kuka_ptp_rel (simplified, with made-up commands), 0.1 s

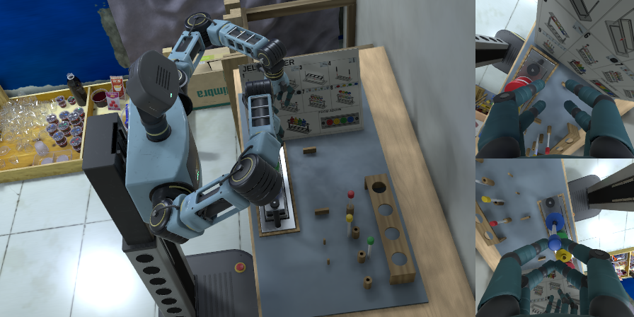R joints 127 12 -100 106 -56 79 103, 332 39 331, 1 0 -100, -96 26 -1, 13, tips 18 -15 130, 19 15 131, -19 5 127, -19 -6 127. L joints 77 75 -69 126 -89 98 84, 383 283 240, 0 0 -100, 83 56 0, 29, tips 19 23 131, 19 -22 131, -19 -22 131, -19 23 131. Torso joints 742. Base. Camera 335 -988 1601, -6 62 -79, 99 -8 -14

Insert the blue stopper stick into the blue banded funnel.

R: PTP_REL {A1 -0.48, A2 0.02, A3 -0.45, A4 0.38, A5 -0.38, A6 -0.57, A7 0.09}
R: GRIP(0.0)
L: GRIP(29.0)
